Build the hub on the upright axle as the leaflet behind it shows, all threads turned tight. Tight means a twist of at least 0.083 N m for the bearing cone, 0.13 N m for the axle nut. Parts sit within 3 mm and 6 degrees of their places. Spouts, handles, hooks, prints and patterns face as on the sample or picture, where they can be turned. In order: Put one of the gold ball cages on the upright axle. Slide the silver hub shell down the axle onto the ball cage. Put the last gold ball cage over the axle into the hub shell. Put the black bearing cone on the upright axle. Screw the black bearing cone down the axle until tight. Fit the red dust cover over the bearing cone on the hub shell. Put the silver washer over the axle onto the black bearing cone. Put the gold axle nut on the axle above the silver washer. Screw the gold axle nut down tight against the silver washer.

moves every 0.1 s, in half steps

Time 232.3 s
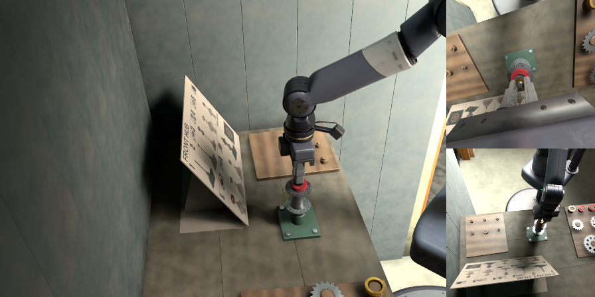C539 R534695457499600501498500400017e602588443

R506498502500606500500
R506498500500606500500
R506498500500606500500
R504498499498604499500
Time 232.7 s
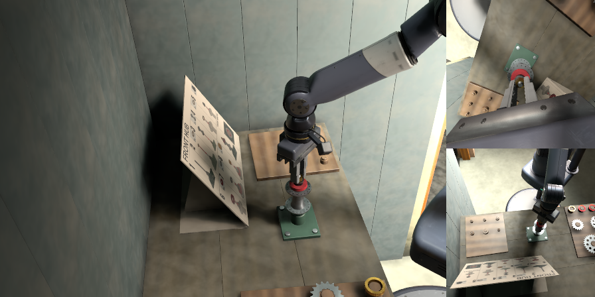C539 R534696458500600501426501433017e602588443

R504498499498604499500
R504498499498606499500
R504498499500608500500
R504498499499606502500
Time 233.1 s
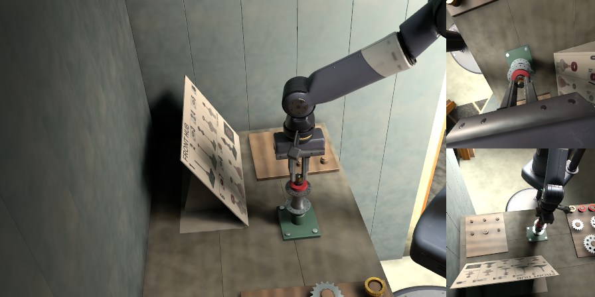C539 R534696458501600501400501507017e601588443

R504498499499604502500
R504498499499606502500
R503498499500606500500
R503498499500606500500
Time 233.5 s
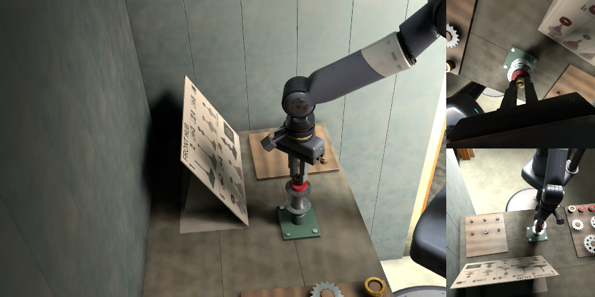C539 R534696458501600500435500576017e601588444

R503498499499608502500
R503498499499598502500
R503498499499560502500
R502498501500522500500
